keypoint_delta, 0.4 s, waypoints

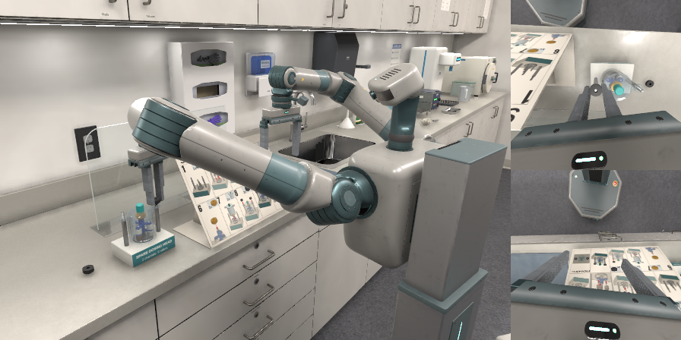R 86 380 1208, 0 100 0, -78 0 -62, 128. L -298 458 1028, 0 100 0, -51 0 -86, 27. Base. Camera 615, 0 34 94, 100 0 0

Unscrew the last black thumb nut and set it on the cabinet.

R500500500499500499499500499 L500498499544500511456500493 B500500500
